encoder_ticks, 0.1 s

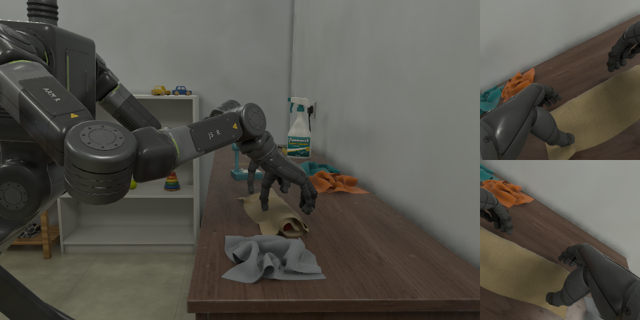R joints 56 36 -58 94 44 -65 48, 569 -133 850, -2 20 -98, 100 10 0, 73, tips 15 4 125, 21 91 125, 4 92 125, -13 92 122, -28 93 108. L joints 44 12 -43 94 15 -84 55, 551 30 845, 2 -21 -98, -99 -11 1, 76, tips 15 -2 125, 21 -93 126, 4 -92 125, -12 -93 122, -28 -94 108. Torso joints 277. Base. Camera 429 -964 1108, 5 98 -18, 100 -4 1
2688,2462,1392,3119,2545,1311,2592,73,15,4,125,21,91,125,4,92,125,-13,92,122,-28,93,108,2546,2184,1558,3123,2217,1089,2674,76,15,-2,125,21,-93,126,4,-92,125,-12,-93,122,-28,-94,108,277,0,0,2048

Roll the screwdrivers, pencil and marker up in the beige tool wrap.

2684,2461,1387,3114,2541,1320,2594,74,15,3,124,21,91,125,4,92,125,-13,93,121,-28,92,108,2541,2184,1555,3118,2213,1099,2674,74,15,-2,125,21,-93,126,4,-92,125,-12,-92,122,-28,-94,108,277,0,0,2048
